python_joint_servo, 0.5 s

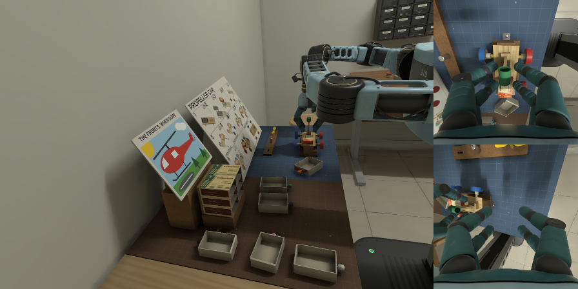R joints 85 77 -74 126 -77 77 -44, 412 -207 106, 16 38 -91, 9 -93 -37, 41, tips 19 -29 131, 19 29 131, -19 29 131, -19 -29 131. L joints 93 6 -84 89 -89 96 -96, 412 -64 81, 2 0 -100, -100 0 -2, 25, tips 18 20 131, 19 -20 131, -19 -21 131, -19 20 131. Torso joints 564. Base. Camera 407 847 450, 35 -84 -41, -94 -32 -14
right.servo_j([1.490, 1.347, -1.291, 2.205, -1.342, 1.340, -0.770])
right.gripper.move(0.041)
right.move_thumb(0.019, -0.029, 0.131)
right.move_index(0.019, 0.029, 0.131)
right.move_middle(-0.019, 0.029, 0.131)
right.move_ring(-0.019, -0.029, 0.131)
left.servo_j([1.621, 0.096, -1.471, 1.561, -1.549, 1.675, -1.679])
left.gripper.move(0.025)
left.move_thumb(0.018, 0.020, 0.131)
left.move_index(0.019, -0.020, 0.131)
left.move_middle(-0.019, -0.021, 0.131)
left.move_ring(-0.019, 0.020, 0.131)
torso.move(0.564)
base.move(0.000, 0.000, 0.000)

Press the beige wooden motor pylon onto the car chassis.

right.gripper.move(0.042)
right.move_middle(-0.019, 0.030, 0.130)
left.servo_j([1.689, 0.081, -1.409, 1.517, -1.488, 1.745, -1.694])
left.move_index(0.019, -0.021, 0.131)
left.move_middle(-0.019, -0.020, 0.131)
left.move_ring(-0.019, 0.019, 0.131)
